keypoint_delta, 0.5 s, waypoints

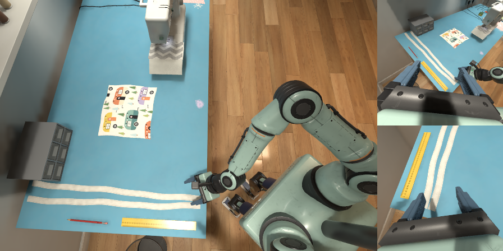R -6 829 -5, -61 77 -20, -31 0 95, 75. L -51 529 -200, -52 59 62, 78 5 62, 94. Camera 1646, -2 95 32, 100 2 0

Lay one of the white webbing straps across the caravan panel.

R495534494491500529512501469 L500500500
